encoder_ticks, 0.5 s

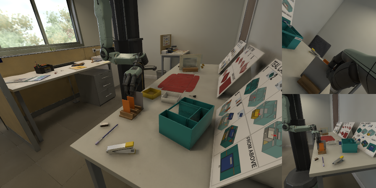R joints -86 -13 105 -64 -77 80, 308 343 866, 46 6 -88, 86 20 47, 0, tips 28 74 135, 30 86 150, 5 83 148, -13 48 80. Torso joints 730. Base. Camera 820 756 1154, -75 -52 -41, -55 84 -7
1069,1898,3241,1322,1168,2954,0,28,74,135,30,86,150,5,83,148,-13,48,80,730,0,0,2048

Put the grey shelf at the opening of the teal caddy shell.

1069,1896,3312,1335,1135,2890,0,28,91,121,29,71,146,6,69,142,-14,48,80,730,0,0,2048
